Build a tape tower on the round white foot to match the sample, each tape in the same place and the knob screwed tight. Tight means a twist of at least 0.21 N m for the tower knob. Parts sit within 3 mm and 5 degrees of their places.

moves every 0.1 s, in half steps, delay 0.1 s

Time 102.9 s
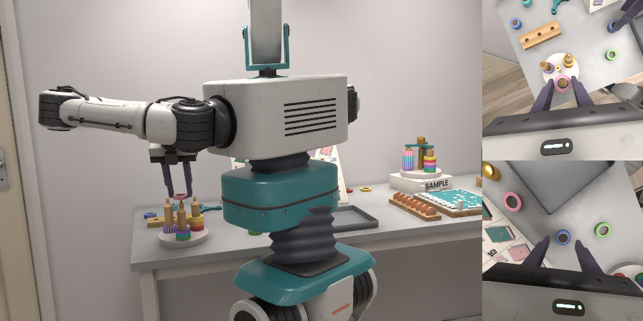C511 R514614637500600500444500417065e585526646 L451588592502594535600500493045e399515514

hold
hold
hold
L497520499
L494542501
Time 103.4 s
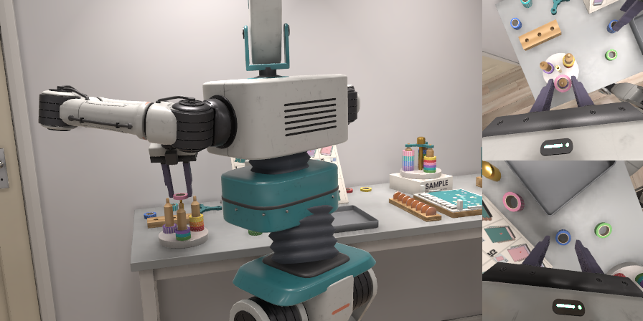C511 R514614637500600500444500417065e585526646 L451589592502594534600500493045e399516514

L496554502
R499504498 L498558501
R499522498 L500566500
R501542497 L500570500
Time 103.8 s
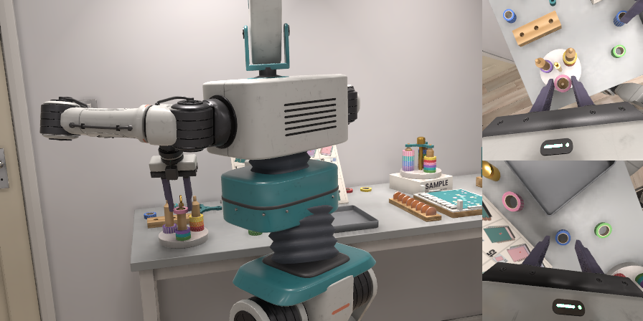C511 R513616637500600500444500417065e585527646 L451602592502594534600500493045e399523515

R501548497 L500556500
R500544500 L500536500
R500528500 L502518499
R500512500 L500508500
